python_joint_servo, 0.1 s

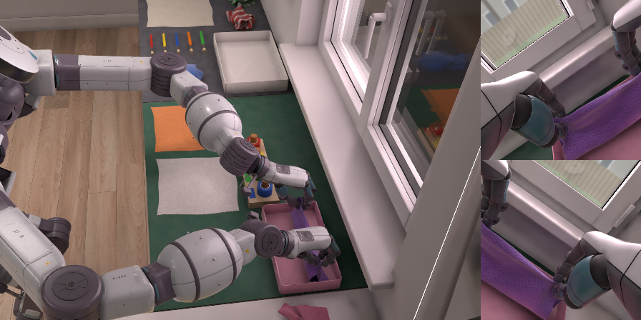R joints 127 52 -98 84 59 -31 40, 985 -311 91, 33 7 -94, 92 20 34, 0, tips 22 48 152, 30 68 154, 6 68 153. L joints 119 14 -86 81 28 -71 76, 959 -119 99, 34 0 -94, -94 0 -34, 0, tips 22 -51 151, 30 -70 154, 6 -66 153. Torso joints 284. Base. Camera 675 -1175 1287, 7 72 -69, 100 -6 4
right.servo_j([2.211, 0.916, -1.717, 1.469, 1.025, -0.545, 0.691])
right.gripper.move(0.000)
right.move_thumb(0.022, 0.048, 0.152)
right.move_index(0.030, 0.068, 0.154)
right.move_middle(0.006, 0.068, 0.153)
left.servo_j([2.070, 0.248, -1.497, 1.419, 0.496, -1.246, 1.323])
left.gripper.move(0.000)
left.move_thumb(0.022, -0.051, 0.151)
left.move_index(0.030, -0.070, 0.154)
left.move_middle(0.006, -0.066, 0.153)
torso.move(0.284)
base.move(0.000, 0.000, 0.000)

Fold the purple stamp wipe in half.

right.servo_j([2.199, 0.916, -1.714, 1.470, 1.010, -0.539, 0.700])
right.move_thumb(0.023, 0.057, 0.149)
right.move_index(0.030, 0.062, 0.152)
right.move_middle(0.006, 0.066, 0.153)
left.servo_j([2.059, 0.244, -1.498, 1.405, 0.485, -1.234, 1.324])
left.move_thumb(0.023, -0.057, 0.149)
left.move_index(0.030, -0.065, 0.152)
left.move_middle(0.006, -0.066, 0.152)
